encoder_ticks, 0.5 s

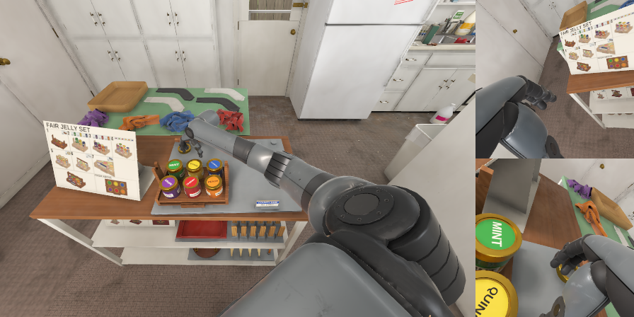R joints 44 31 -32 63 50 -54 -6, 733 -218 112, 0 -1 -100, 90 44 0, 73, tips 17 2 124, 28 91 125, 6 91 125, -13 40 66. L joints -3 65 43 133 77 -103 25, 413 421 446, 0 0 -100, -100 0 0, 96, tips 17 13 122, 29 -106 123, 6 -107 125, -18 -107 121. Torso joints 737. Base. Head -35 46. Camera 113 -46 693, 57 -40 -72, -57 -82 0
2551,2400,1682,2760,2622,1432,1983,73,17,2,124,28,91,125,6,91,125,-13,40,66,2018,2789,2539,3565,2925,873,2328,96,17,13,122,29,-106,123,6,-107,125,-18,-107,121,737,0,0,2048,1653,2572

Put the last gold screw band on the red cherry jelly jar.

2544,2405,1683,2776,2617,1429,1991,73,17,1,124,27,91,125,6,91,125,-13,40,66,2015,2785,2548,3570,2927,868,2328,96,17,13,122,29,-106,123,6,-107,125,-18,-107,121,737,98,0,2049,1654,2572
